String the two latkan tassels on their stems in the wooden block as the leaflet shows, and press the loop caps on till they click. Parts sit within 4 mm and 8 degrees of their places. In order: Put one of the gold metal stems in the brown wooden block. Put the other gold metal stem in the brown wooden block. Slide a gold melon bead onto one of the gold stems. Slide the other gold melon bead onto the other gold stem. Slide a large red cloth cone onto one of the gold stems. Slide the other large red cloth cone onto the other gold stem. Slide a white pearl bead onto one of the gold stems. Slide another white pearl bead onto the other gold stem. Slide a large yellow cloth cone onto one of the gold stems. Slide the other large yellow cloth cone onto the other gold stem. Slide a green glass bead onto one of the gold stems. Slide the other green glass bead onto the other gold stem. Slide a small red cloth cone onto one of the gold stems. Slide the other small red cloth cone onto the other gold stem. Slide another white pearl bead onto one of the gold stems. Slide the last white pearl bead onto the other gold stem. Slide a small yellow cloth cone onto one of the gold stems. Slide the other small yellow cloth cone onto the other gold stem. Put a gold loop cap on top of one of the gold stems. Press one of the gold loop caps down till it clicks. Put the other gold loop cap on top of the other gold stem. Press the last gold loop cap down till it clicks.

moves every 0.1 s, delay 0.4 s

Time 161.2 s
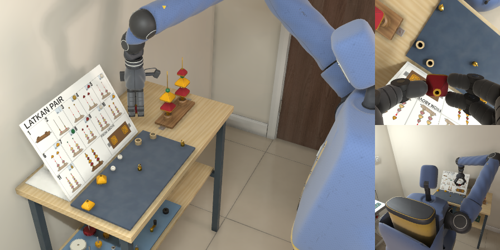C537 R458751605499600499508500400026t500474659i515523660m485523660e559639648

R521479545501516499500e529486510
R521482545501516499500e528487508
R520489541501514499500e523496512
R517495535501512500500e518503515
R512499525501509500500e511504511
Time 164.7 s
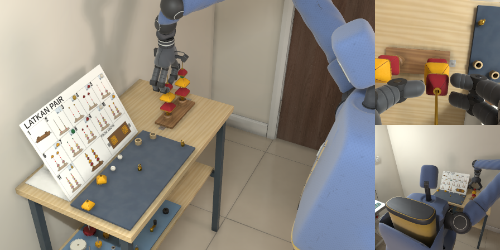C537 R483754649500600500454500411035t500470659i515528660m485528661e588641673

R501493499
R502486499t500507500i500495500m500495500
R509479495t500508500
R518477489i500495500m500494500
R528483479i500495500m500494500e521492504
R531494470500499500500e518495505
R510509464t500497499i500499499m500499499e494502499
R484519462500499499500t500500499i500498499m500498499e469508490
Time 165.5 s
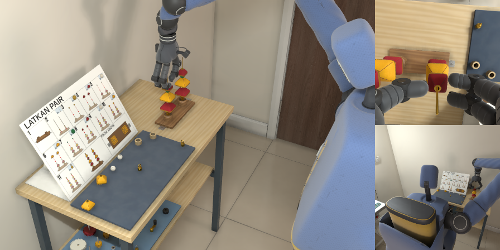C537 R486749647500600500454500411025t500476659i515524660m485525661e590639673

R467526463500498499500t500502500i500499500m500499500e455512484
R464526463t500501500i500499500m500498500e454514483
R467523465499498500500t500503499i500497499m500497499e457514482
R467523465t500501500i500500501m500501500e458516481
R466524465500498501500i500501500m500501500e458518479
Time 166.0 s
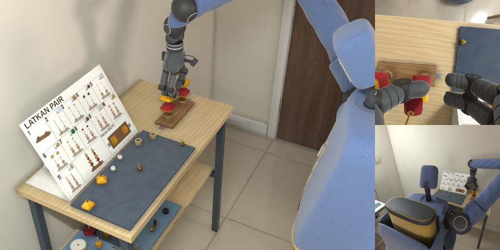C537 R489751631500600501456501410020t500477658i515520660m485520660e591637672

R465526464e458519477
R465525464500499501500e459519476
R465524465500498501500e461520475
R465524465e461522473
R466524465500498501500e463522472
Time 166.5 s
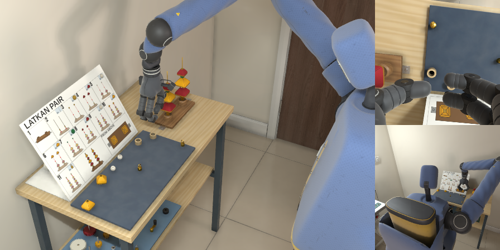C537 R472764615501600500458501409017t500479658i515519660m485519660e567644660

R469521468e468521474
R474519472e473519476
R482513481500499502500e482514484
R489506489e490508491
R495502495
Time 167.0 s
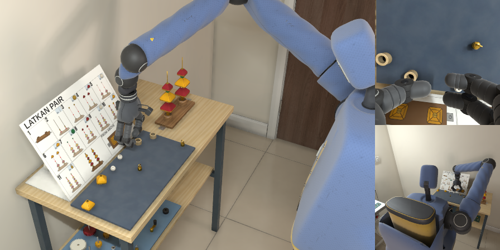C537 R453778597501600500461501408017t500479658i515520660m485519660e545653645

hold
hold
R500499498500500500500
hold
hold
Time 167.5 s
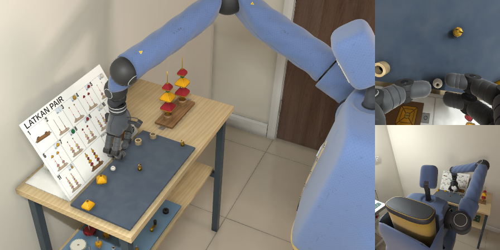C537 R444784588500600500462500407017t500479658i515520660m485519660e536658637

R501503499
R501508499
R501514499
R500516499
R500514499
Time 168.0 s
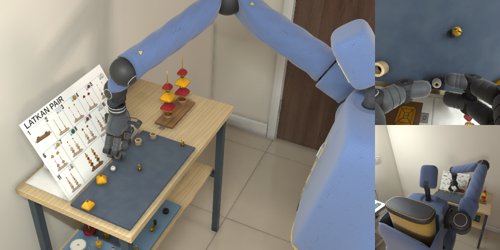C537 R444784588500600500462500407017t500479658i515520660m485519660e536659637

R501509499
R501503499
hold
hold
Rt500505500i500495500m500495500
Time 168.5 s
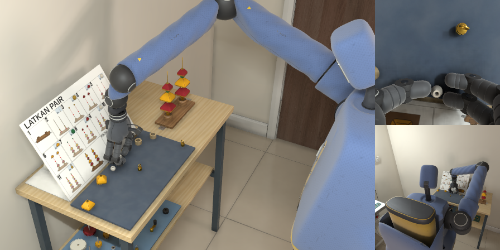C537 R444792588500600500462500407017t500479658i515520660m485519660e534663638

hold
hold
Rt500499500i500501500m500500499
Rt500500499i500501500m500499499
hold
Ri500499500m500498500
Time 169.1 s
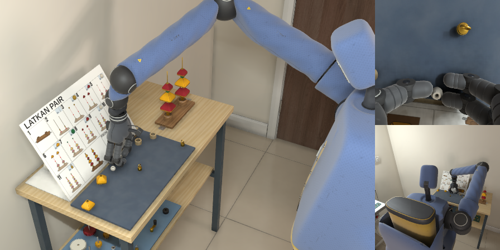C537 R444793588500600500462500407013t500482658i515517660m485517660e534664638

Rt500501500
hold
hold
R500495499t500502499
R501489500
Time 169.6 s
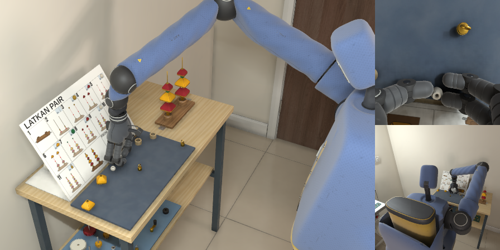C537 R444793588500600500462500407011t500482658i515516660m485516660e534664638

R502479502i500499500m500498499e505490500
R505471506t500501500e510483502
R512464517e518479510
R518461527500501500500e525478519
R521460533m500497499e529478522
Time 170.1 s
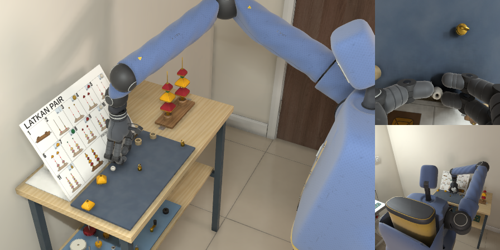C537 R444790588500600500462500407010t500483658i515515660m485516660e535663638

R522459534500501499500e530478520
R522460533500502499500e530479518
R521460532e530480517
R521459534500501499500e530480515
R521459534500501499500e530480513
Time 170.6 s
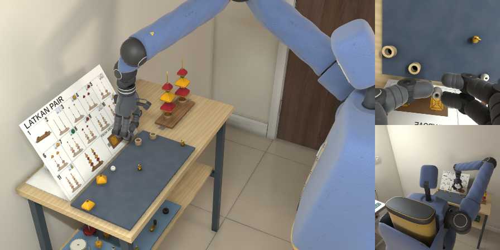C537 R451773599499600500461500408010t500483658i515515660m485516660e547651645

R522459534e530481511
R522460534501501499500e529482510
R522462534e529484509
R523464536501502499500e529485509
R526469540e530488511
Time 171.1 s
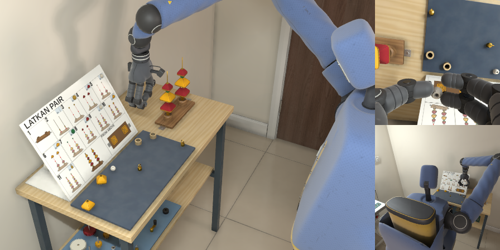C537 R464750619499600499459499409009t500483659i515514660m485515660e565639655

R528475543500501499500e531492513
R528486544500501499500e530497516
R529493546e528501518
R529498546501501499500e528504519
R530501546e528506519
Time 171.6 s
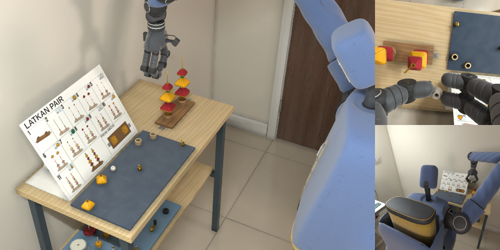C537 R477731639499600500457499410009t500483659i515514660m485515660e584630661

R527502541501502500500e524506516
R523501535e520506513
R516500525e512505509
R510499515
R505499505
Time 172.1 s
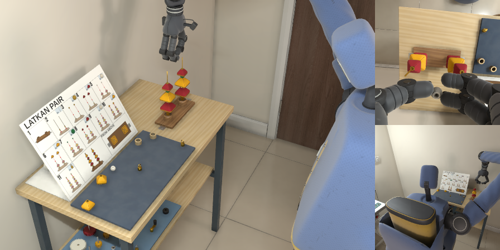C537 R492730664500600499456499410009t500483659i515514660m485515660e602630671

R502499500
hold
hold
R501503498
R503507498
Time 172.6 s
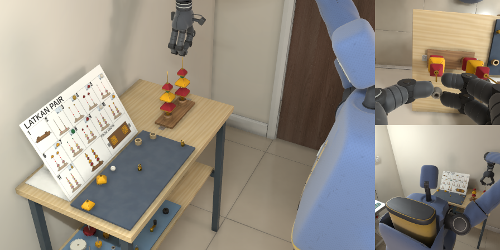C537 R499730674499600500455499411009t500483659i515514660m485515660e610631675

R503510498
R502510498
R500508498
R500505498
R501504499
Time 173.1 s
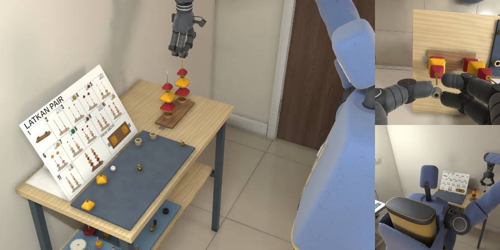C537 R499733674500600500454500411009t500483659i515514660m485515660e610632676

R501505499
R501509499
R500514499e495507504
R500520499e495509505
R501522498500500500500
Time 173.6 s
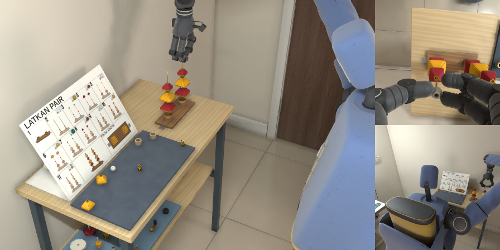C537 R499737674500600500455500411009t500483659i515514660m485515660e610634678

R502517498
R501510499m500498499
R500504498t500501500m500499500
R500500498t500499500i500501500m500501500
Rt500498500i500503500m500502500
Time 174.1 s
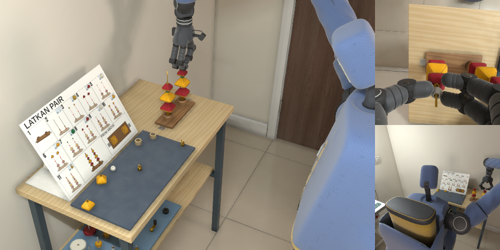C537 R499746674500600500454500411009t500483659i515514660m485515660e608638680

Rt500496500i500504500m500504500
Rt500496500i500504500m500504500
Ri500503500
hold
hold
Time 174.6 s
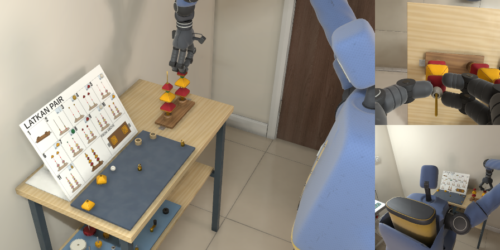C537 R499749674500600500454500411012t500482659i515515660m485517660e608640681

hold
R499493500i500501501
R499488500t500501500i500500501m500499500
R506483496
R515481490i500499500
R525483479500499500500t500501500e521493501
R527489468500498500500e520493501
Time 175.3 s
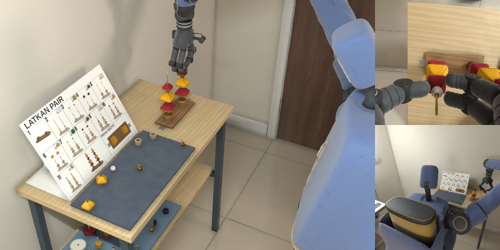C537 R499748674500600500454500411020t500478659i515520660m485520661e608640681

R509494460500495499500
R485497456500493499500
R469500454500492499500e463494483
R467500455500492500500e462494480
R468499455499491500500e462496480
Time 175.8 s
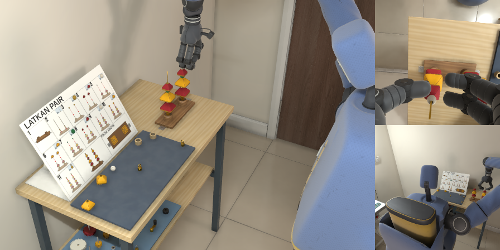C537 R508741666499600500456500410018t500479659i515519661m485520660e617635681

R469500456499491500500e462499481
R469504457500492501500e462501481
R468510457500492501500e461504480
R469514458499491501500e461507481
R470519459499491500500e461510482
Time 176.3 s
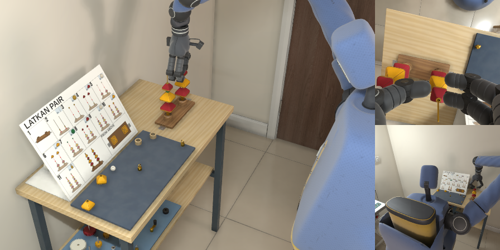C537 R494741643501600501469501405017t500479659i515519661m485520660e599631671

R471523461500492501500e461513482
R472526462500492501500e462515482
R473527462500492501500e462517481
R473527462500492501500e463518480
R473527463499491501500e464518479
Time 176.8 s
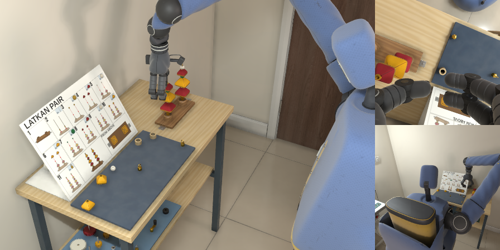C537 R477747622501600500485500401017t500479659i515519661m485520660e578632659

R472527463499491501500e464519477
R473526463500492501500e465520475
R473527462500492501500e465521473
R473527463500492501500e466521471
R473527464500492501500e468522471
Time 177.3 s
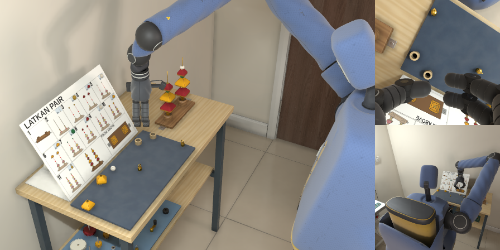C537 R464761604501600500498500400017t500479659i515519661m485520660e557640647

R476524467500493501500e472521473
R480519473500494501500e478518477
R486513480500496501500e484514484
R492507488500497501500e490510491
R497502495e496505497
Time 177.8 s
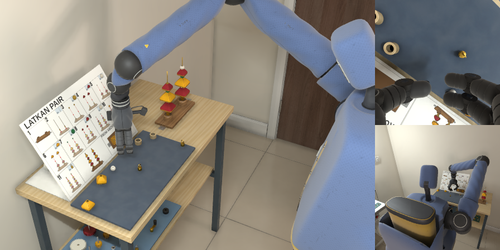C537 R447777583501600500515500401017t500479659i515519661m485520660e538649631

R500501498
hold
hold
R500503499
R500508500
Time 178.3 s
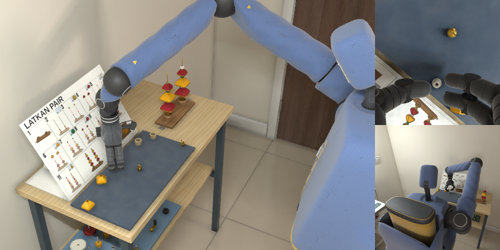C537 R440784574501600500522500403017t500479659i515519661m485520660e531655623

R500515500
R500517499
R500514499
R501509499
hold
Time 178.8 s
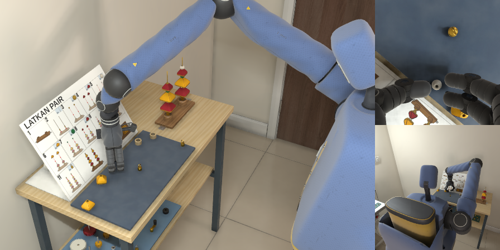C537 R440787574501600500522500403017t500479659i515519661m485520660e531656623

hold
R500500499t500504500i500496500m500495500
Ri500495500
Rt500504500i500495500m500495500
Rt500499500i500500499m500499500
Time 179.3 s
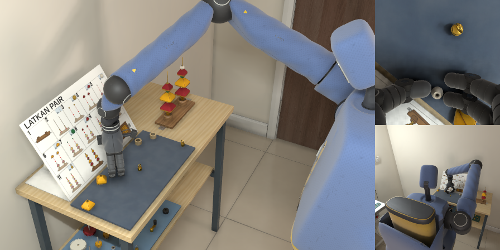C537 R440793574500600500522500403017t500479659i515519660m485519660e529660624

Rt500500499i500500499m500499499
hold
Rt500502499i500499500m500498499
hold
hold
hold
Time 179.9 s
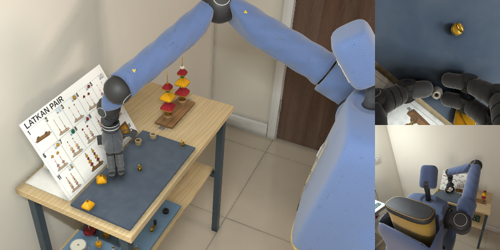C537 R440793574500600500522500403011t500482658i515515659m485516660e529660624

R501495499
R501489499
R502481501500501500500
R505474506500502500500e509486503
R511469517500505500500e516481512
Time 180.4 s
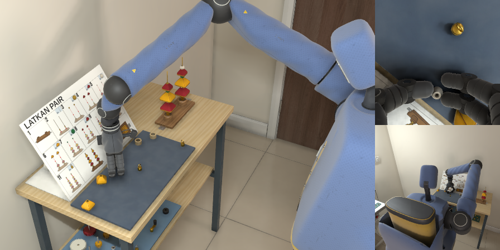C537 R440793574500600500522500403010t500483658i515514659m485516660e529660624

R517466527500508500500
R521466533500510500500
R522466535500510500500
R522466536500510499500e528482525
R522466536500510499500
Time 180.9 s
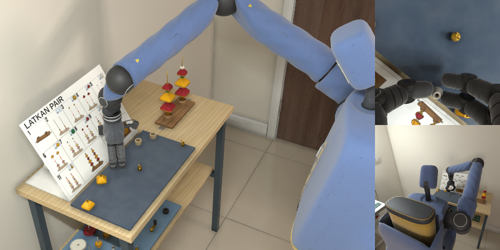C537 R442783578500600500519500402010t500483658i515514659m485516660e534653627

R522466535501510499500
R522466535501510499500
R522466535500510499500e529485518
R522466536500510499500e530485517
R522465536500510499500e530486516
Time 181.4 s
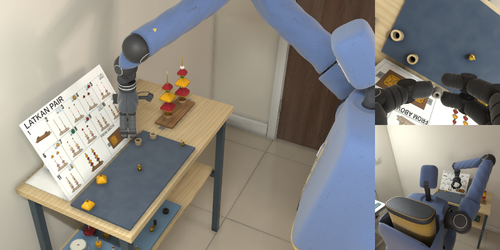C537 R452767595499600500502500400010t500483658i515514659m485516660e551643642

R522465535501511499500e529487515
R522467535501511499500e528489514
R523468537500510499500e529489513
R524471539500510499500
R525477538501510499500
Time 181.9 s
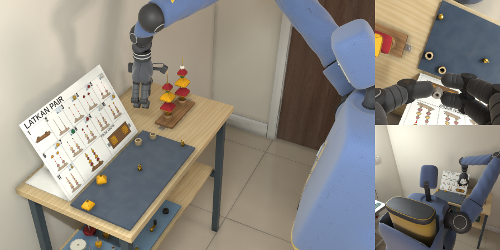C537 R464749614499600500484499401010t500483658i515514659m485516660e569634653

R523484536501510499500
R520492532501508499500e520501513
R514497523501506499500e513501509
R508499512e506502506
R504500505500502500500e501502503
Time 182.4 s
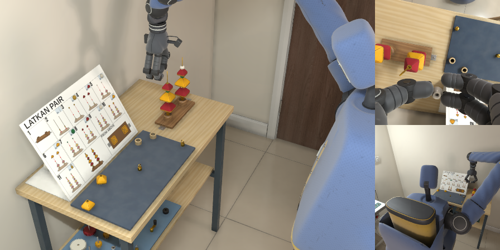C537 R477733634499600499465499406010t500483658i515514659m485516660e586629662

R502499501501501500500e499502501
R501498499e498502500
Re497502500
hold
hold
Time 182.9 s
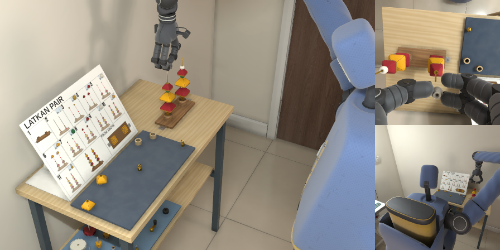C537 R485731648500600500454500411010t500483658i515514659m485516660e594629666

R501503498
R502508498
R502511498
R502511498
R502509498
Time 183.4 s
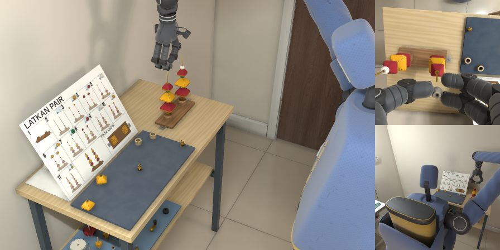C537 R485730648500600500454500411010t500483658i515514659m485516660e594629666

R501506499
R500504499
R500504499
R501508499
R501514499e496507504
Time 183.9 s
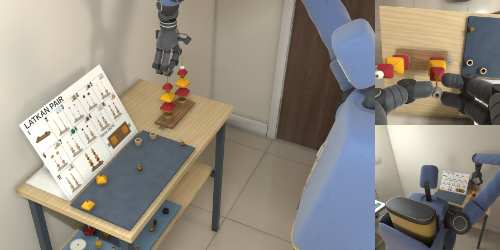C537 R485736648500600500454500411010t500483658i515514659m485516660e593632669

R501520498e495510506
R500522498e494513507
R500518499e495512507
R501511499e497508505
R501504498t500501500m500499500
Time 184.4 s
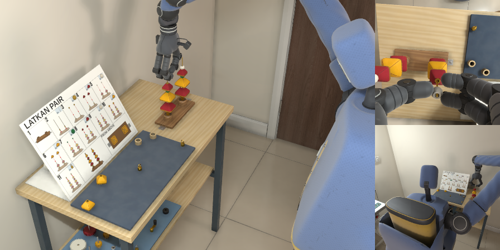C537 R485742648500600500454500411010t500483658i515514659m485516660e593634670

Rt500499500i500501500m500501500
Rt500498500i500503500m500502500
Rt500496500i500504500m500504500
Rt500496500i500504500m500504500
Ri500504500
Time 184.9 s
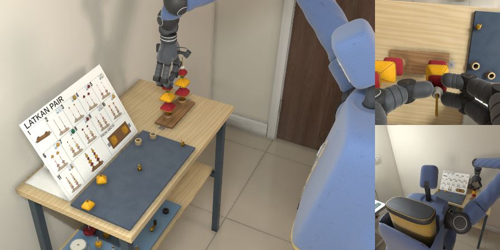C537 R486749648500600500454500411010t500483658i515514659m485516660e591637672

hold
hold
Ri500501501
hold
hold
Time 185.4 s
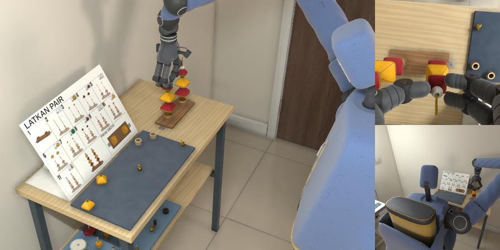C537 R485749648500600500454500411019t500478658i515519659m485520660e591637672

hold
R499493500t500493501i500507500m500507500
R499488500
R506482496t500494500
R515481490
R526485480e518493503
R530493469e516495504
R512503460e496500498
